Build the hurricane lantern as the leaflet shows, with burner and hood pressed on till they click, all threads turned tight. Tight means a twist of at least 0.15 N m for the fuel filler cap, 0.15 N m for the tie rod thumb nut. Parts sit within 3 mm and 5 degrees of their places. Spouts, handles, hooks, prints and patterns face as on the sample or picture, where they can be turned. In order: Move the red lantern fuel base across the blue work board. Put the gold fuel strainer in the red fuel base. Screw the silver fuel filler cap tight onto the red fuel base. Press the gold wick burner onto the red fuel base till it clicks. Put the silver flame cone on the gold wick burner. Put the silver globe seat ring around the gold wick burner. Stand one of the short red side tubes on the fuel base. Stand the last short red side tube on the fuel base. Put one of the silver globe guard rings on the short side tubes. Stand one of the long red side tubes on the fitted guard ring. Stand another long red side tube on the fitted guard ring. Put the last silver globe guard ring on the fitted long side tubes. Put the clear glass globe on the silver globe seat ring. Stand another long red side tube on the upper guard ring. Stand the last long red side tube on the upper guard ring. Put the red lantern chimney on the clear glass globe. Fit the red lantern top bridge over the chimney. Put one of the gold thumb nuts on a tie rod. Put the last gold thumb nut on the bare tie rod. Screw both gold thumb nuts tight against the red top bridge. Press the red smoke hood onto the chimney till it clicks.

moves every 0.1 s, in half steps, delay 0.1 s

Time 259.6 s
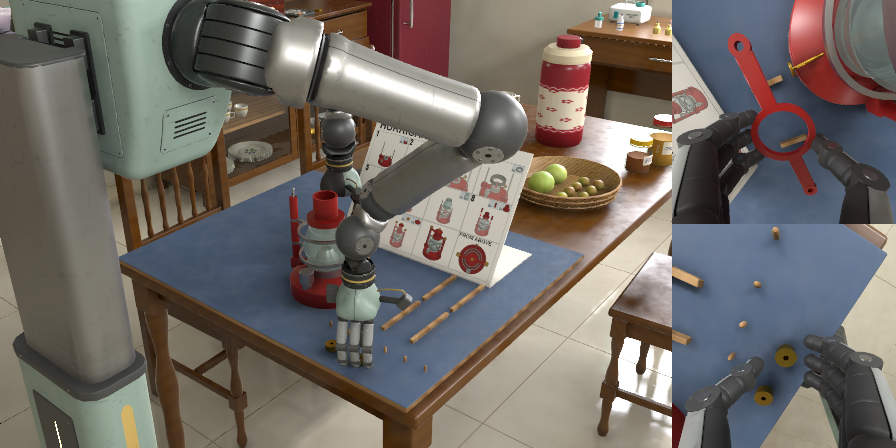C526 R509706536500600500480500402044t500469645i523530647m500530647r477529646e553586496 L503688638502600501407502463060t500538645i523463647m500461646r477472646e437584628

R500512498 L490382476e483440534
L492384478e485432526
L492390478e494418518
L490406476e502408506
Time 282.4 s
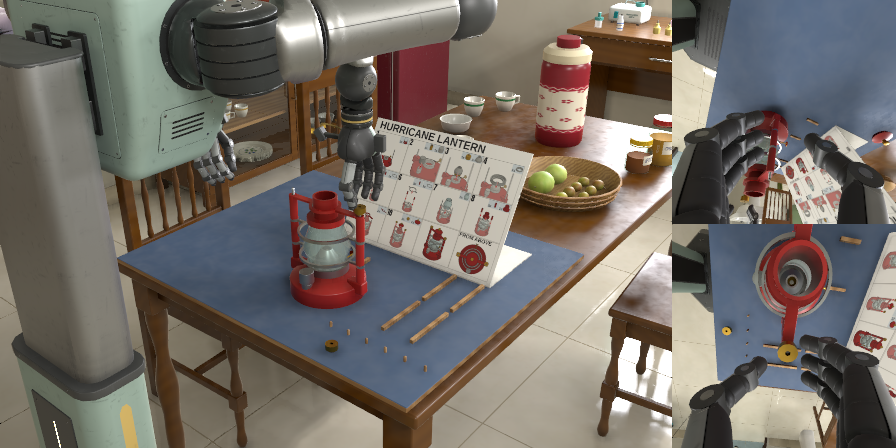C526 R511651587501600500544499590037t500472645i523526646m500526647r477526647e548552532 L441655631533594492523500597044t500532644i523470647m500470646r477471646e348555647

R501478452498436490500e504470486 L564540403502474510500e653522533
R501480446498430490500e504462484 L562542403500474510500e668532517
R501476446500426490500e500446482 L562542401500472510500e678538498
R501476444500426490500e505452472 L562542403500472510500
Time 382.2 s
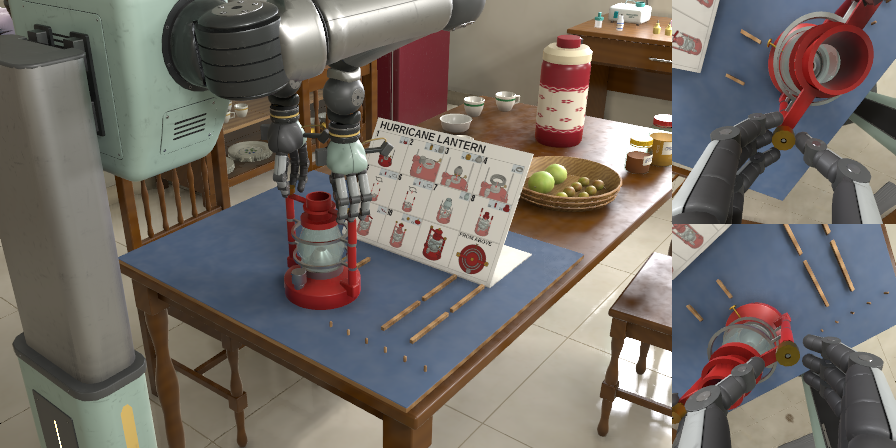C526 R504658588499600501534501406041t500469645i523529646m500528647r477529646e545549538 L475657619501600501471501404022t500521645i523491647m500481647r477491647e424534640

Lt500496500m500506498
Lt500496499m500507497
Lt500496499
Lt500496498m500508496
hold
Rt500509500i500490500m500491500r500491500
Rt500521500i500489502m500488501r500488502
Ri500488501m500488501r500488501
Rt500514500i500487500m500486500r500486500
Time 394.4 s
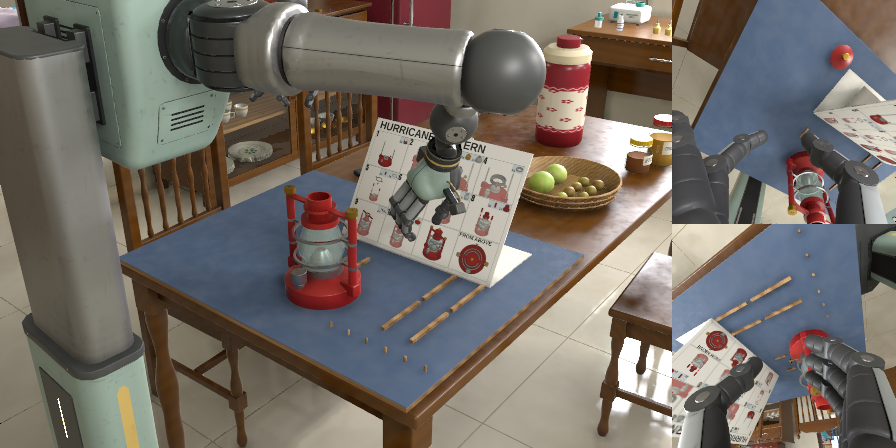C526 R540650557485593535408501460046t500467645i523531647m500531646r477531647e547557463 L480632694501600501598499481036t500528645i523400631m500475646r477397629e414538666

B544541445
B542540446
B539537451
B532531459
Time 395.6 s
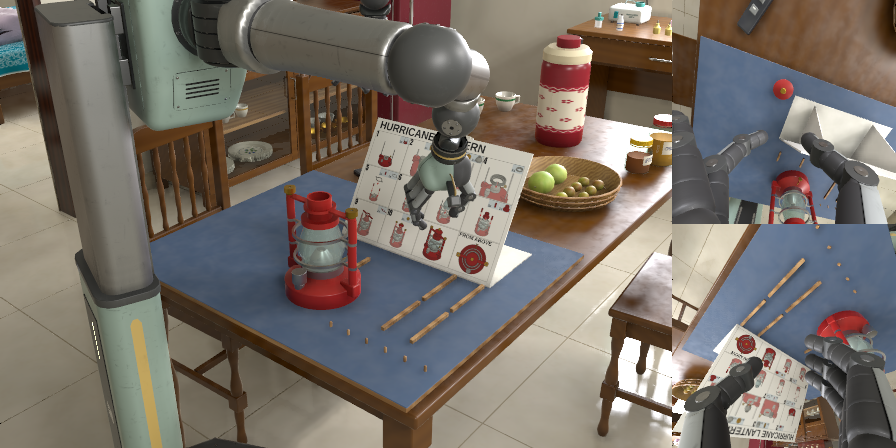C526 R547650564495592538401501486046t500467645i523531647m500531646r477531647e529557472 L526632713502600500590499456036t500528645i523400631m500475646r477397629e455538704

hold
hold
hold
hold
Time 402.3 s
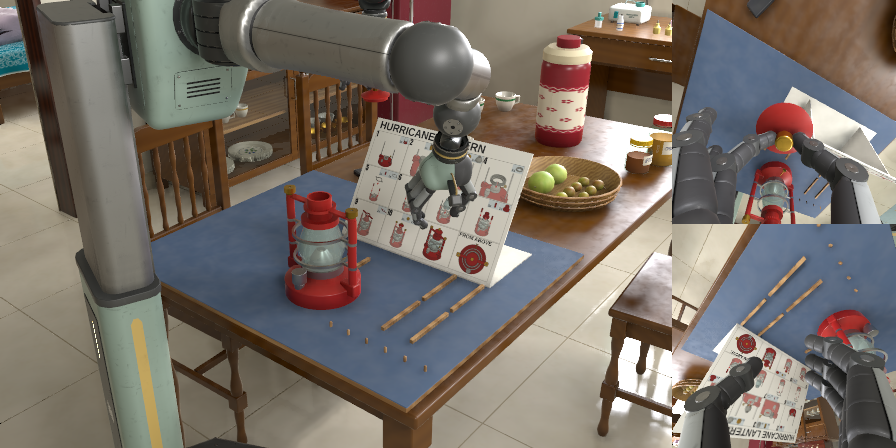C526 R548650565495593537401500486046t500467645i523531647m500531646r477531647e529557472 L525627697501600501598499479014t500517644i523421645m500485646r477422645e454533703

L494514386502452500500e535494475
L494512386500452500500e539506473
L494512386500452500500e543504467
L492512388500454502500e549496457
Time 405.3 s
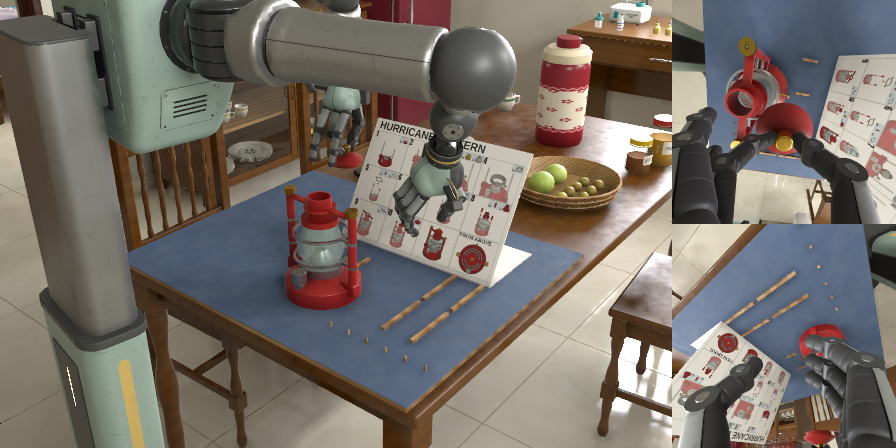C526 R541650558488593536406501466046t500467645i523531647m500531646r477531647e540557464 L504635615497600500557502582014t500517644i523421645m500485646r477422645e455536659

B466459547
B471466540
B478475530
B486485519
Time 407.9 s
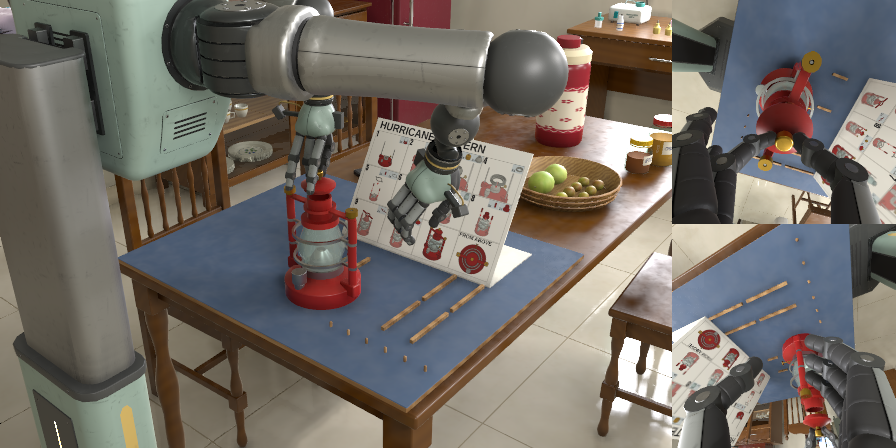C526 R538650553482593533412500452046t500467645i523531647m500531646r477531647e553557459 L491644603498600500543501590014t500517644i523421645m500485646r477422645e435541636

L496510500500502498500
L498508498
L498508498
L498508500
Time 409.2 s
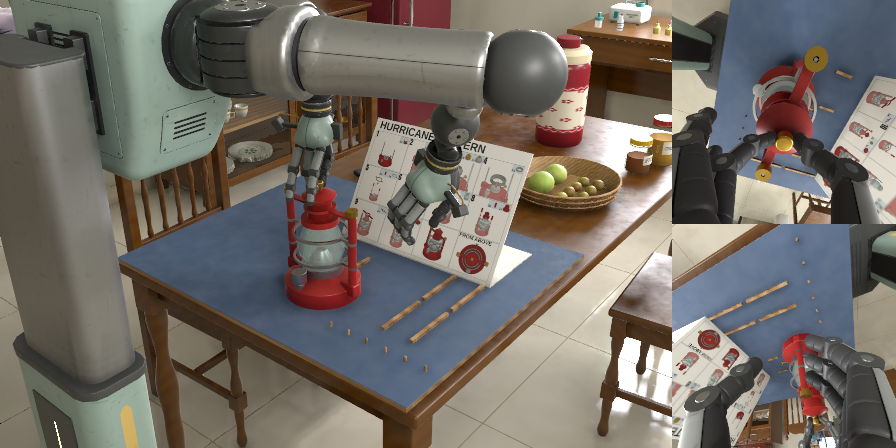C526 R538650553482593533412500452046t500467645i523531647m500531646r477531647e553557459 L491649603499600500543501590014t500517644i523421645m500485645r477422645e435545636

L496518500
L496524500
L496530502
L496534502
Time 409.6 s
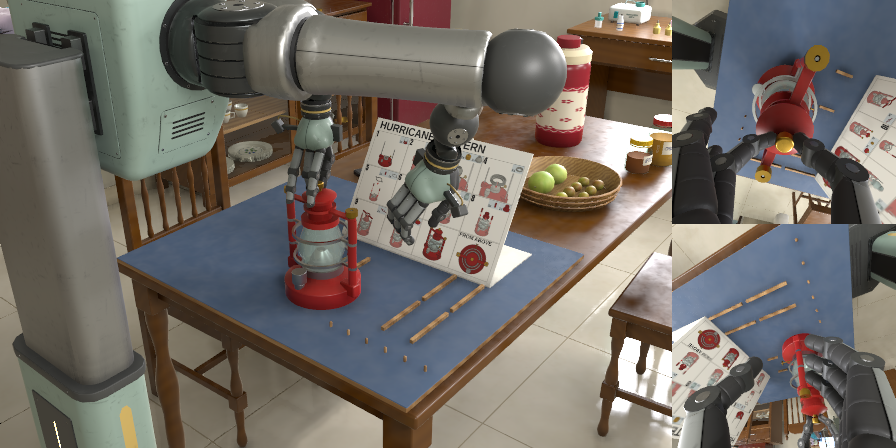C526 R538650553482593533412501452046t500467645i523531647m500531646r477531647e553557459 L491650603500600500543500590014t500517644i523421645m500485644r477422645e435546636

L496536500
hold
hold
Rr500501500
Rt500494502i500510502m500506502r500511502
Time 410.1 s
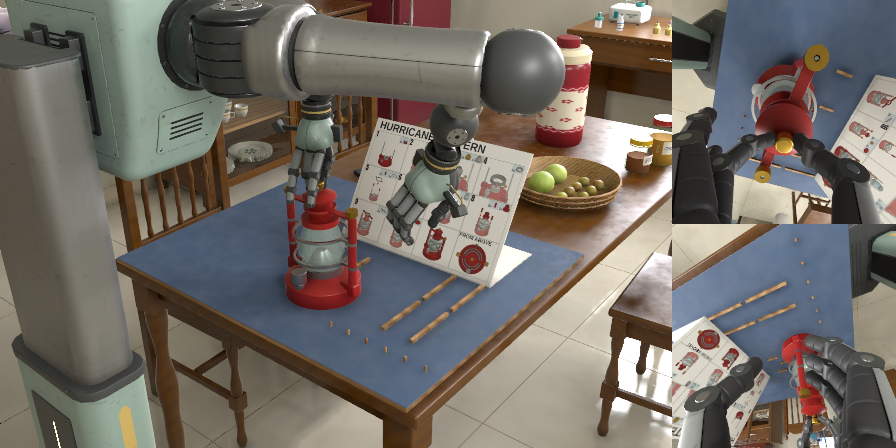C526 R537650553482593533412501452046t500467645i523531647m500531646r477531647e554557460 L492650603500600500543500590015t500517643i523421645m500484643r477422645e435546636

Rt500480504i500531502m500520504r500530502
Rt500466502i500551494m500534502r500549495
Rt500467499i500557483m500535498r500555484
Rt500474496i500535486m500524496r500542481
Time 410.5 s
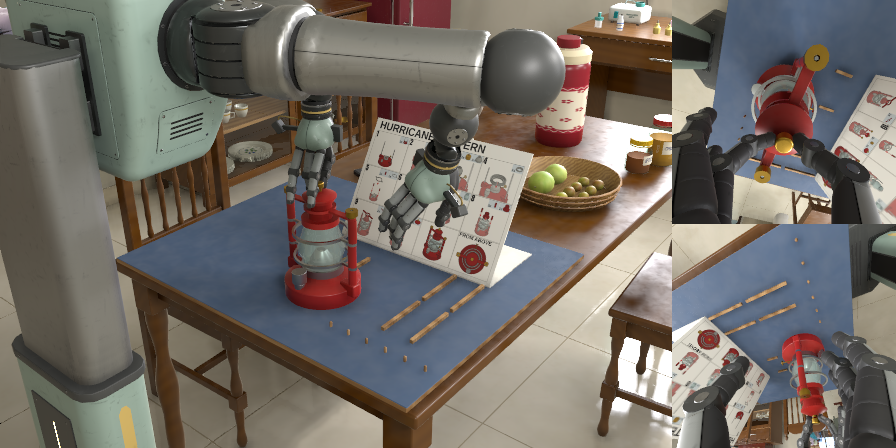C526 R537650553482593533412501452094t500445649i523570647m500557650r477569648e554557460 L492650603500600500543500590015t500517643i523421645m500484643r477422645e435546636

Rt500485496i500518489
Ri500510492r500510492
hold
R498500502t500500499m500499500 L494534500t500491497m500515496
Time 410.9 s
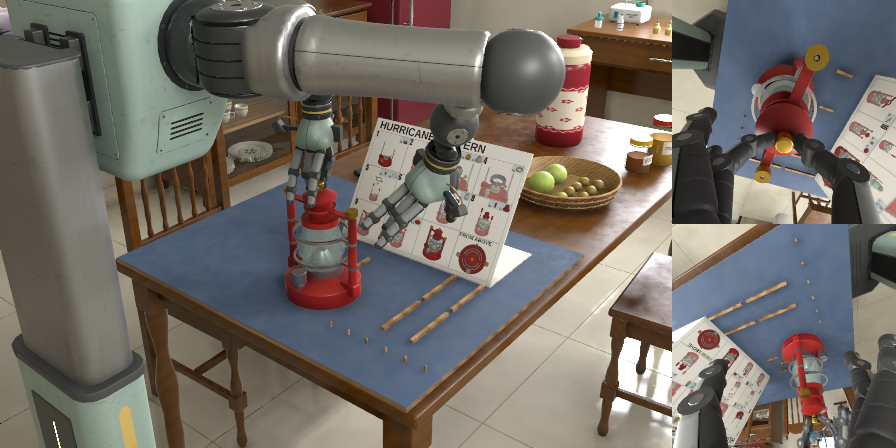C526 R538650553482593533412501452126t500426646i523600632m500574647r477601630e554557460 L492650603500600500543500590015t500517643i523421645m500484643r477422645e435546636

R482504504500506500500t500504500m500495500 L494528500t500497499m500505499
R464510503500514500500t500508500m500492500 L496520500t500501500m500500501
R448514505500520500500t500510500m500490500 L496512500m500500501
R438518505500524500500t500510499m500490499 L494506498t500502501m500499501
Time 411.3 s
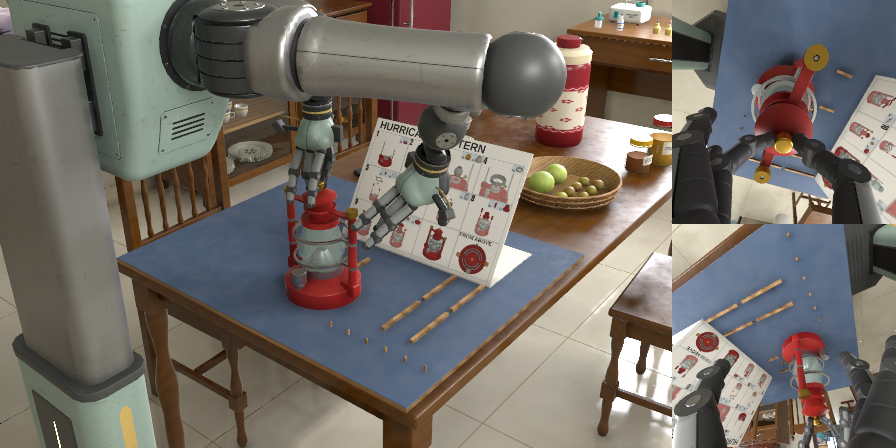C526 R533652553485593535409501458117t500432645i523602630m500567647r477602629e554558460 L492650603500600500543500590016t500517642i523421645m500484643r477422645e435546636

R426520505500528500500t500508499m500490499 L494500500
R420522504500530500500t500506500m500490500 L496494500t500503501m500497501
R416524506500530500500t500506500m500490500 L496474500t500504500m500496500
R416526510500532500500t500506500m500489500e514526578 L494454500t500503500m500497500e492464498
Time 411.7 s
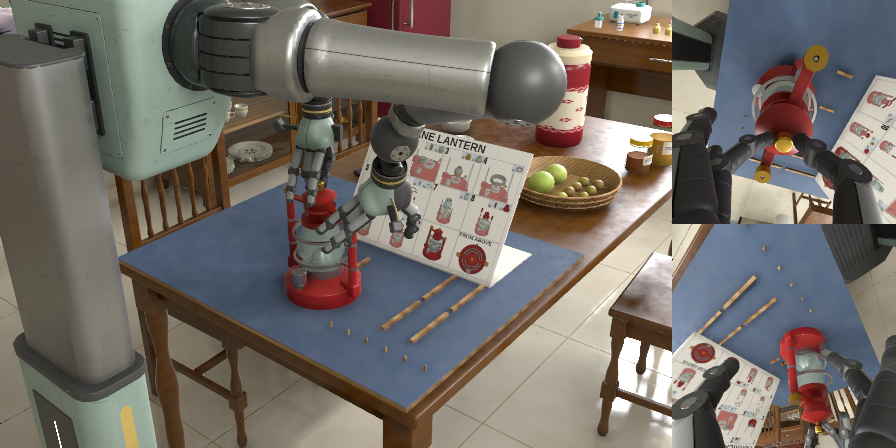C526 R515658555493593537402500482093t500442645i523602630m500552647r477602629e556563469 L492648603499600500543501590021t500520643i523421645m500481644r477422645e434545636

R418528516500534500500t500508500m500488500e514532604 L488446504500498498500t500504500i500490495m500497501r500490495e482462508
R423530528500532498500t500508500m500488500e505540626 L478450512498498496500t500504501i500486492m500497502r500486492e464472515
R429534539500532500500t500509500m500488500e493546640 L457472527496498494500t500504501i500485491m500497502r500486492
R433534547500534500500t500508500m500488500e477546654 L439496541494498490500t500503501i500488491m500497501r500487492
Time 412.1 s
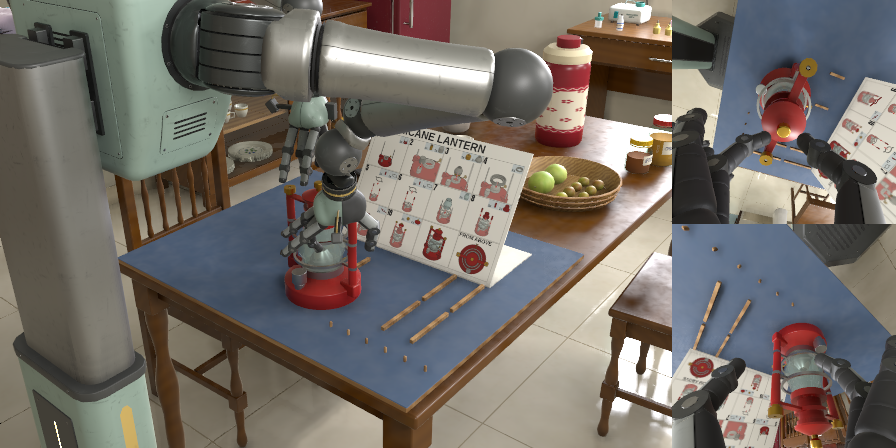C526 R500664560501592538400500503074t500449645i523602629m500540647r477602629e558569488 L488639605502600499543500591028t500524644i523411640m500478645r477412640e430539638

R439534553500534500500t500509500m500495500e459544653 L421510552492498486500t500502501i500489492m500498501r500490493
R443534559500532500500t500509500m500495500 L407514560492496484500i500492494r500492494
R447534557500530500500t500509500 L403514560492496482500i500495496r500496496
R451532553500528500500t500509500 L403514560494496482500
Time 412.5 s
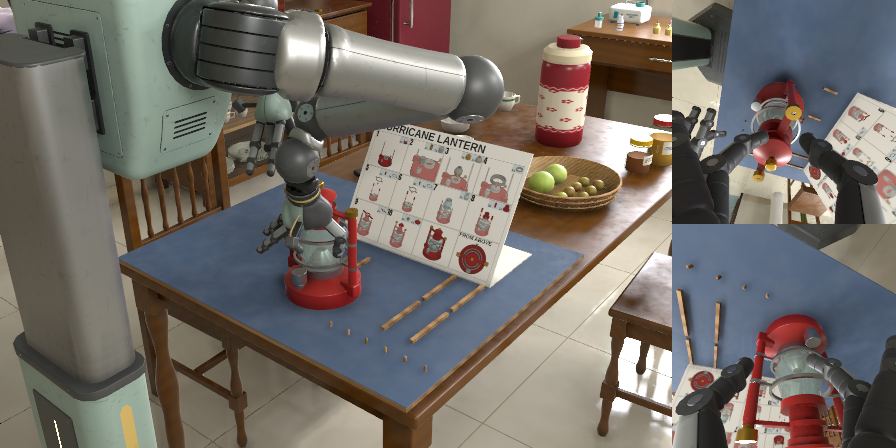C526 R488672572510593537404499528056t500458645i523602629m500532647r477602629e550579520 L471641617513599494540501592033t500526645i523398630m500475646r477401632e405540650

R457528547500526500500t500500499m500498500e434524591 L403514560494496484500r500496497e338526509
R463524539500522500500t500509498i500498502m500484496r500499501e438502583 L407514558492496484500i500499499r500498498e338526493
R471520531500518498500t500502500i500500499m500499500r500500499e449498565 L411514556492496482500r500496497e345530473
R480520524500514500500t500505500m500503500e459496545 L415512554494496484500
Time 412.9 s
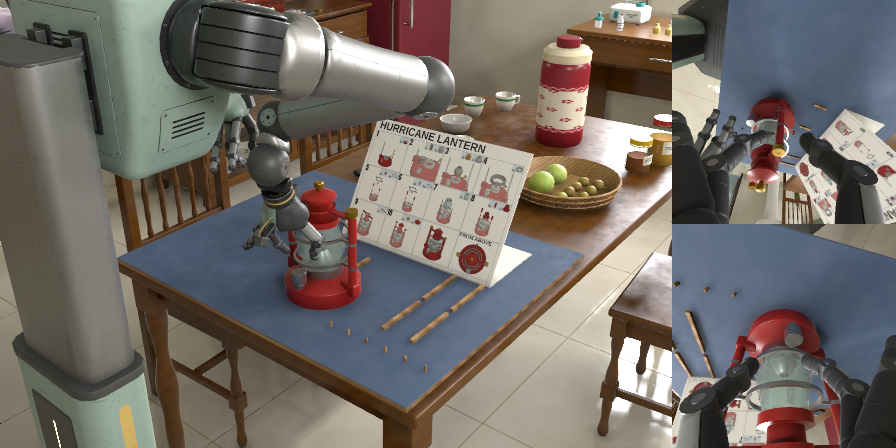C526 R479678583517593534410500545041t500465644i523602630m500523645r477602630e536585541 L451644631526596489538500593034t500526645i523399630m500475646r477399631e369546652

R486522514500510500500i500501499m500508502e473496531 L431510545496496488500i500498498r500499499
R494518506502506500500r500502498e484498518 L449508531498498490500
R500512502i500503498r500502498e494498506 L470514519498498494500r500499499
Ri500503497 L486518510
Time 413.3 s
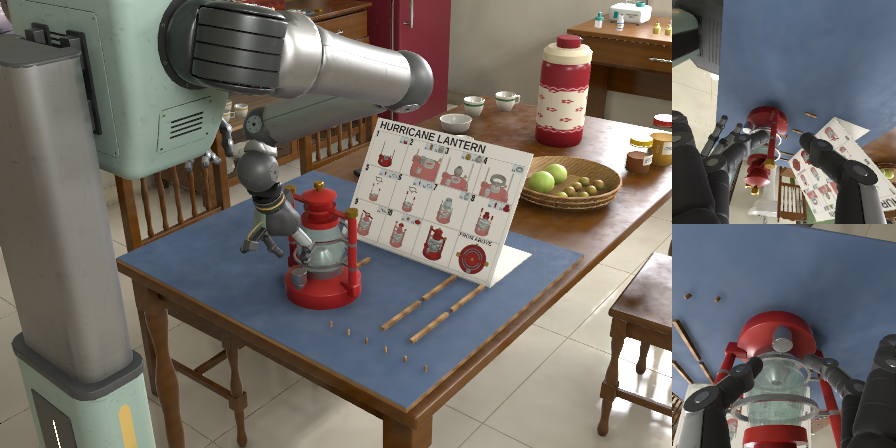C526 R476682586519592533414500551045t500468645i523601631m500530647r477599633e529584549 L436647641536592486536500593034t500526645i523399631m500475646r477399631e342552644

Ri500502498 L494514502r500497497
Rr500502498
L498498498
hold
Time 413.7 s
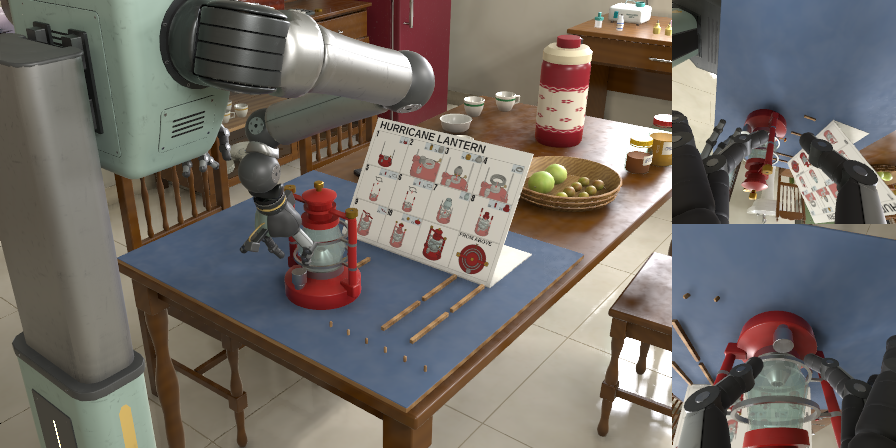C526 R476683586519592533414499551044t500468645i523602629m500530647r477597634e529584549 L435649641536592486535500593034t500526645i523399631m500475646r477399631e341553643

Rr500503498
hold
R502498496r500504497 L504498496
R502500494r500505496 L506498494
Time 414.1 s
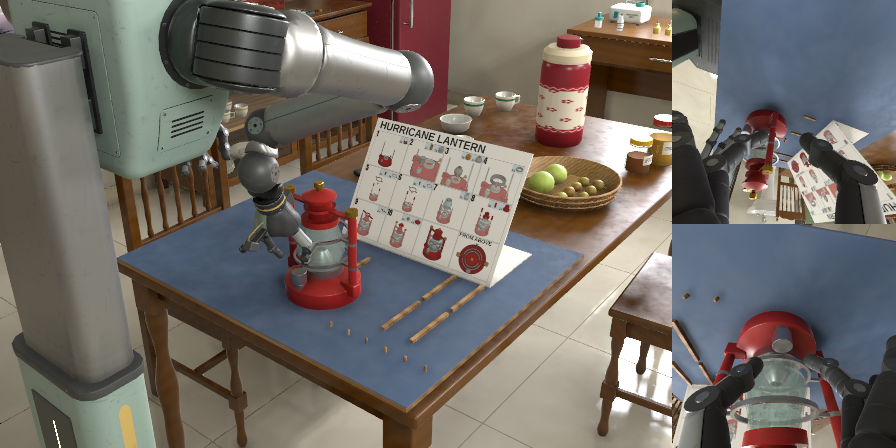C526 R476683586519592533414499550044t500468645i523603629m500530647r477598633e529584549 L435649641536592486535500594034t500526645i523399631m500475646r477399631e341553643

hold
L502498494
hold
hold
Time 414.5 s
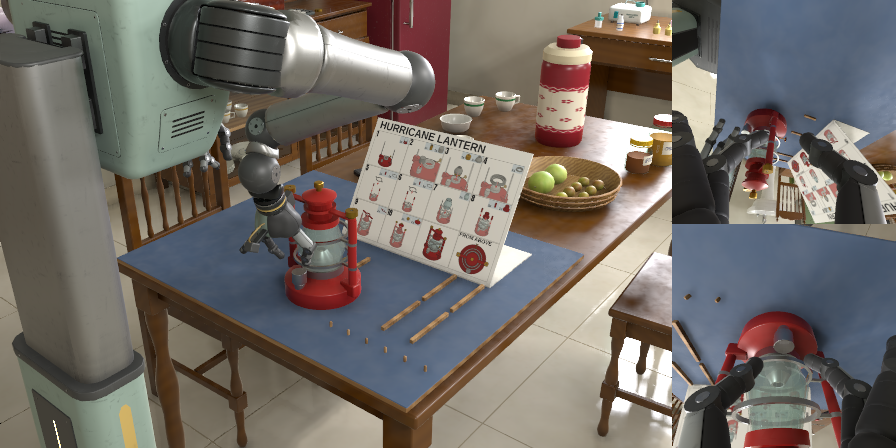C526 R476683586519592533414499550044t500468645i523603629m500530647r477602629e529584549 L436649641536592486536500593034t500526645i523399631m500475646r477399631e342553644

R504516504
R508534510
R510544512
R510544510
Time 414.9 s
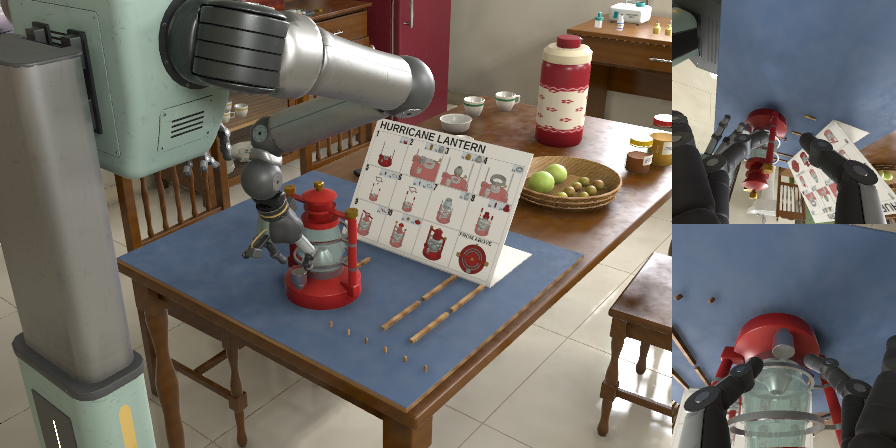C526 R477688588519592533414500551044t500468645i523603629m500530647r477603629e529586548 L436649641536592486535500594034t500526645i523399631m500475646r477399631e342553644

R508536508
R506524506
R504512502
hold
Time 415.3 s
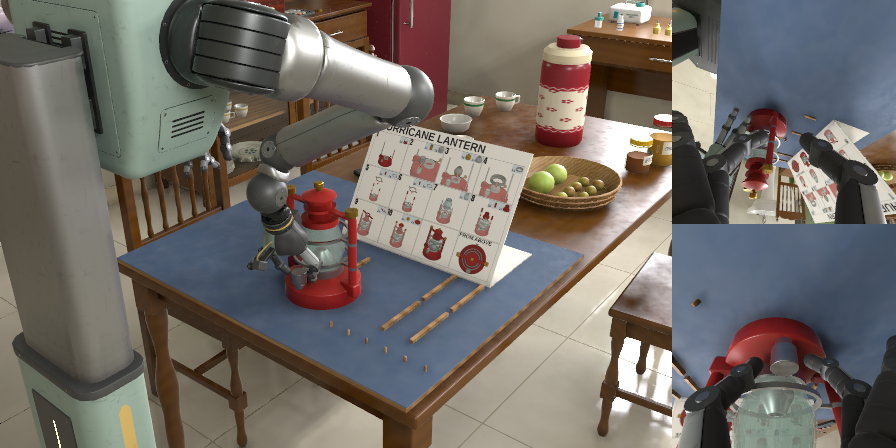C526 R479695590519592533414500550044t500468645i523603629m500530647r477603629e528590546 L436649641536592486535500594034t500526645i523399631m500475646r477399631e342553644

R500498498
hold
Rt500501500m500498500
Rt500505500m500494500
Rt500508500m500491500
R498498498500500502500t500511500m500494500
Rt500505500m500494500
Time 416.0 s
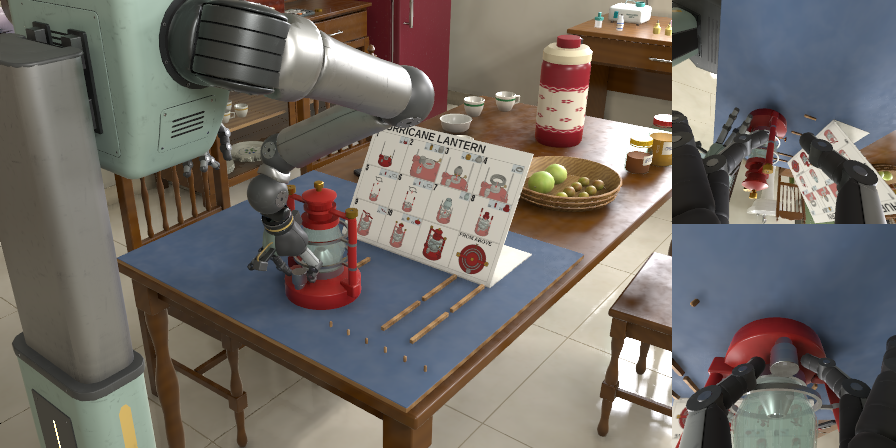C526 R479695590519592533414499550033t500473645i523603629m500524647r477603629e529589546 L436649641536592486535500594034t500526645i523399631m500475646r477399631e342553644

R500500498500500500500t500505500m500496500
Rt500506498i500499501m500490496r500499501
Rt500518493i500495504m500472487r500496503
R500502498t500527487i500494505m500460477r500494505
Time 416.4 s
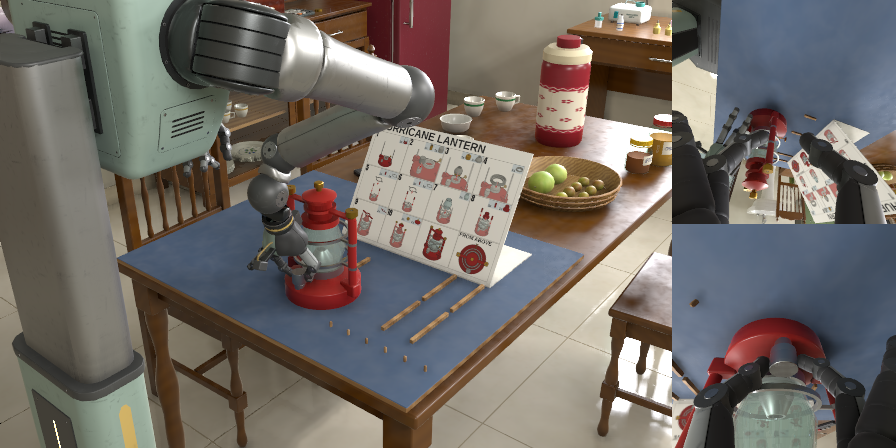C526 R479695590518593533414499550026t500477645i523602629m500520647r477602630e528590546 L436649641536592486535500593034t500526645i523399631m500475646r477399631e342553644

Rt500525489i500494505m500463480r500494505
R500500496500502500500t500525489i500494505r500494505
R500500498500512500500i500494505m500464481r500494505
R500500498500522500500i500493505r500493505e482514510
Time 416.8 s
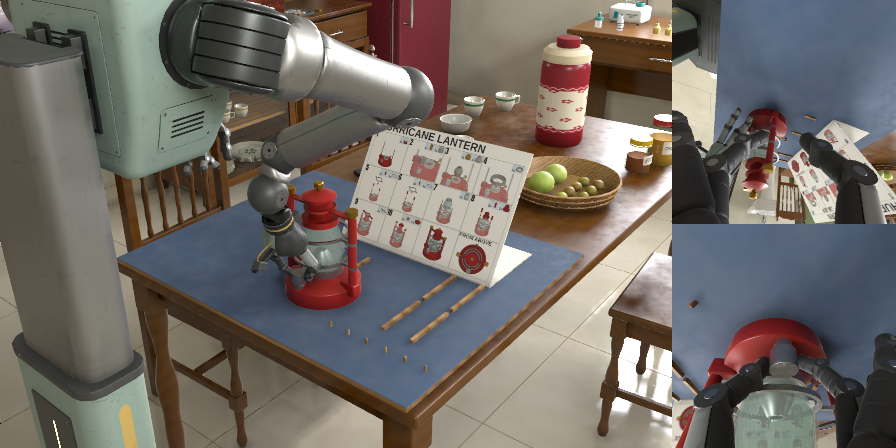C526 R479696590519593533415499552024t500478644i523595636m500519646r477595636e528590546 L436649641536592486535500594034t500526645i523399631m500475646r477399631e342553644

R498500498500526500500t500524490i500493504r500494504
R498500498500528500500i500496503m500464482
R498500498500528500500i500495503m500465482r500496502
R498500498500528500500
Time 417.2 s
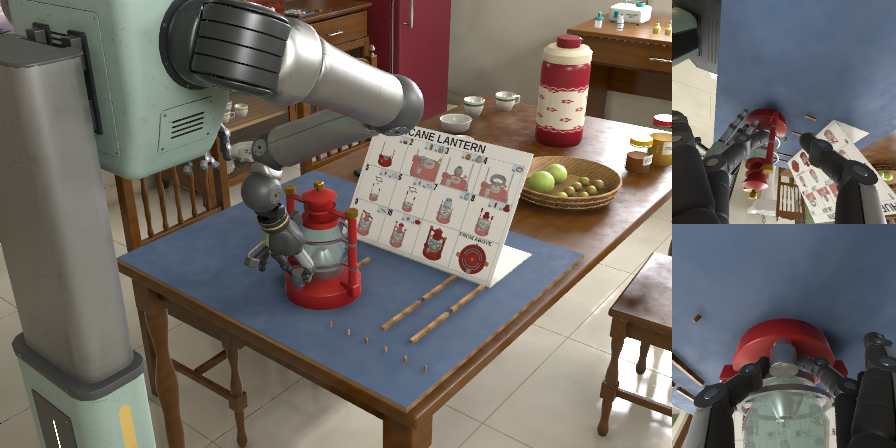C526 R479696590525593528427499568023t500478644i523589640m500519646r477588640e524594548 L436649641536592486535500594034t500526645i523399631m500475646r477399631e342553644

R498500498500528500500t500523490i500499501r500496502
R498500498500528500500i500499501r500495502e474502519
R498500498500528500500e471488529
R500498498500526498500i500502498r500495502e473486529
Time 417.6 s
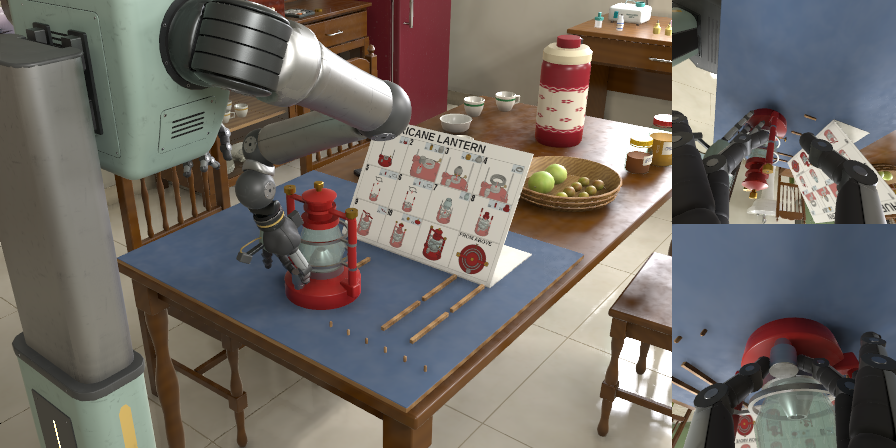C526 R479696590530593522442499582023t500478644i523586642m500519646r477583643e520596550 L436649641536592486535500594034t500526645i523399631m500475646r477399631e342553644

R500498498500516498500r500496502
R500500496500506500500
hold
hold
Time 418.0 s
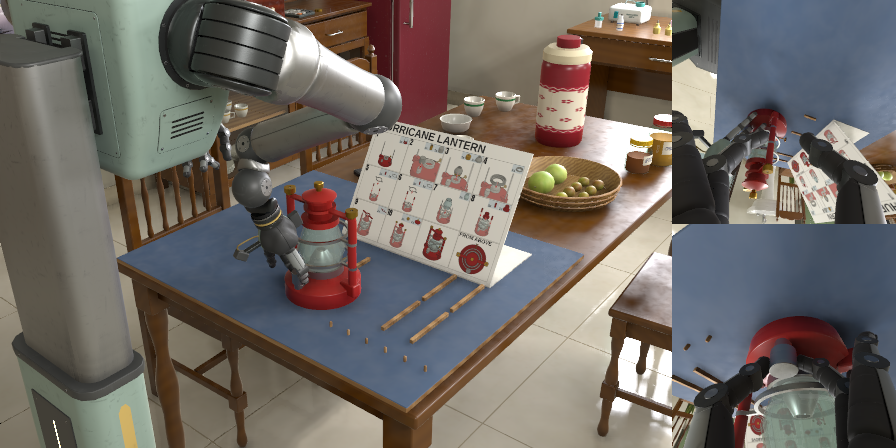C526 R479696590532593519450499586023t500478644i523584643m500519646r477578645e516595554 L436649641536592486535500594034t500526645i523399631m500475646r477399631e342553644

Rt500518493i500504497m500473488
Rt500506498i500502499m500490497
Rt500499500i500501500m500500501
Rm500501500
Rt500499500
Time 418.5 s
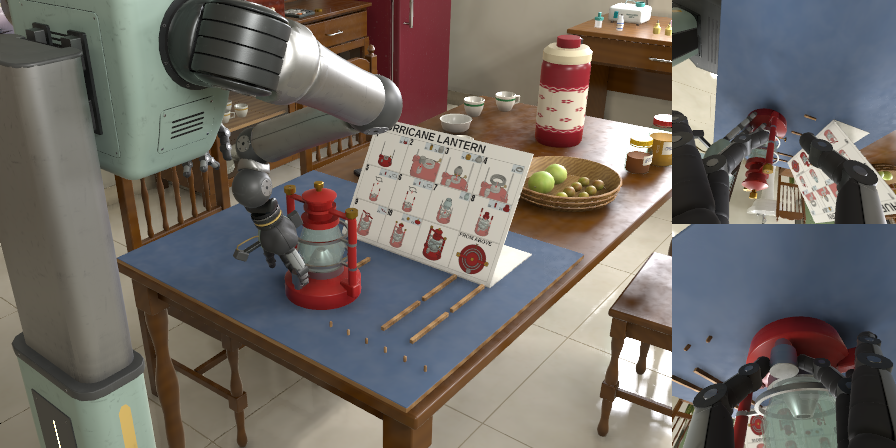C526 R479696590532593519450499587027t500477644i523584643m500521647r477578645e516595553 L436649641536592486535500593034t500526645i523399631m500475646r477399631e342553644

Rt500499500m500500499
Rt500497500i500504498m500502500r500505498
R500498498t500492500i500508495m500507500r500511494
Ri500509494m500509500r500515491
Ri500512491m500506500r500513492
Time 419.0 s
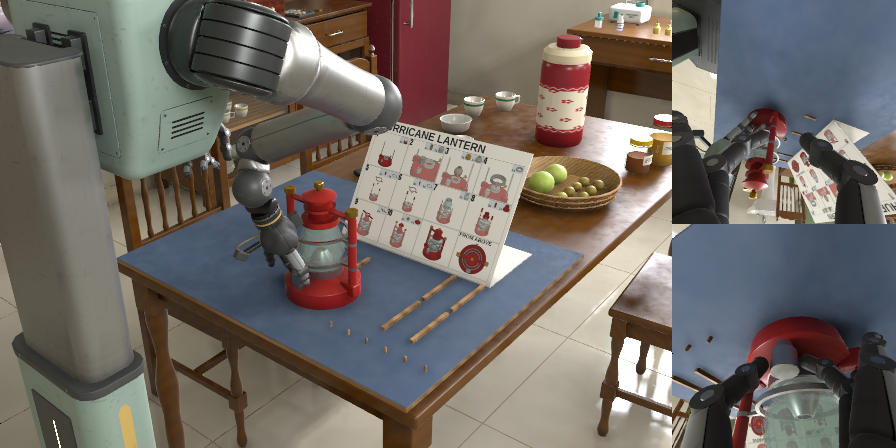C526 R479696590532593519450499587036t500472644i523589640m500526646r477585642e516595553 L436649641536592486535500593034t500526645i523399631m500475646r477399631e342553644

Ri500509493m500502500r500512492
Ri500505496r500510493
Ri500504496r500507494
Ri500504496
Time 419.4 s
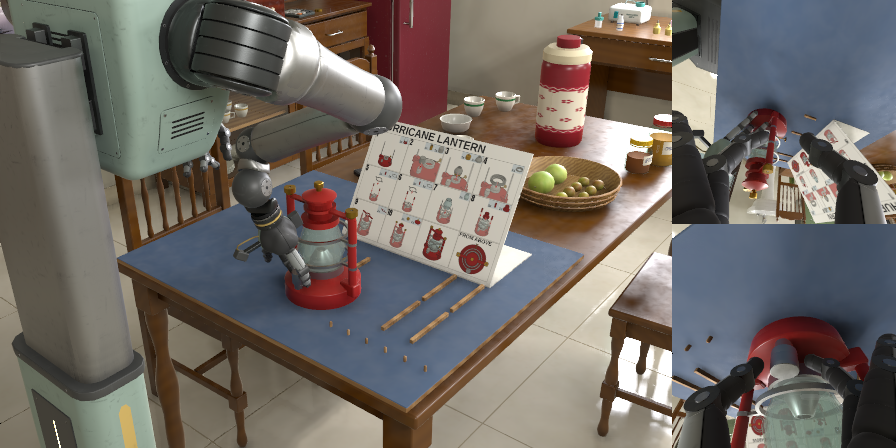C526 R479696590532593519450499587044t500469644i523598634m500530646r477600631e516595554 L436649641536592486535500593034t500526645i523399631m500475646r477399631e342553644

Rr500503498
Ri500502498r500503498
R500496498
R494478494r500501499e496476516
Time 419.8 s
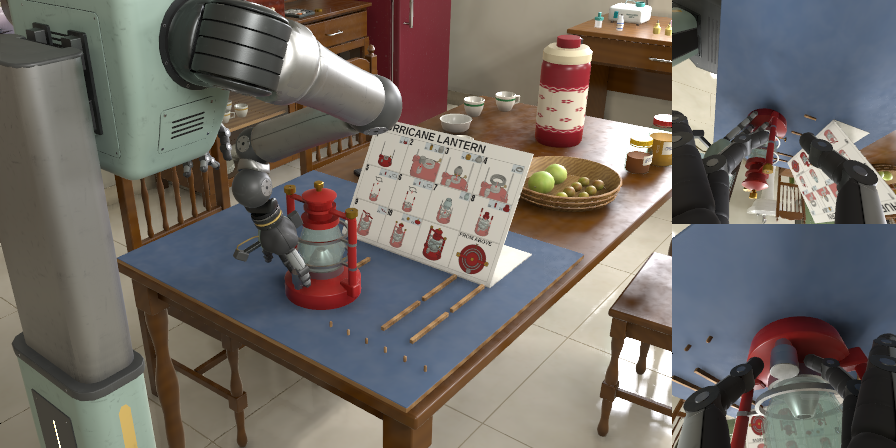C526 R479696590532593519450499587044t500468644i523596634m500530646r477602630e516595554 L436649641536592486535500594034t500526645i523399631m500475646r477399631e342553644

R488460490r500501499e491458528
R484452488e487452532
R482448488e483448534
R486436490e487430536
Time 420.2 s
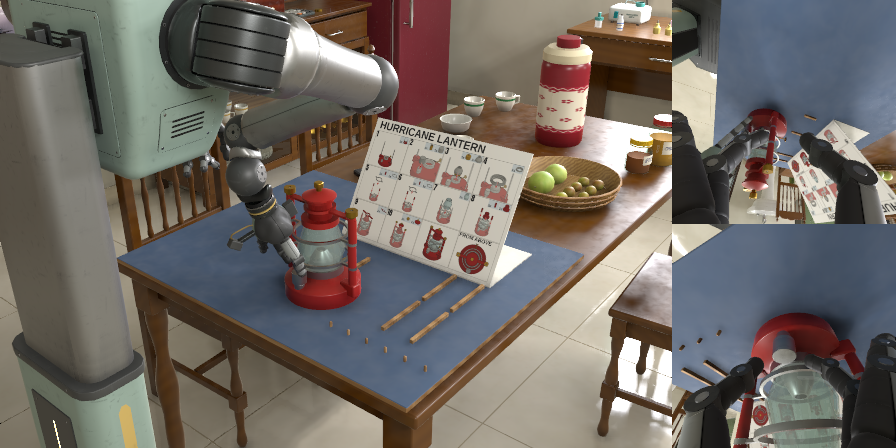C526 R475686588532593520450499587044t500468644i523596635m500530646r477601631e514584560 L436649641536592486535500594034t500526645i523399631m500475646r477399631e342553644

R492426490e485412536
R496416494e479392536
R498416496e479382530
R500430496e482400518 Le502502502
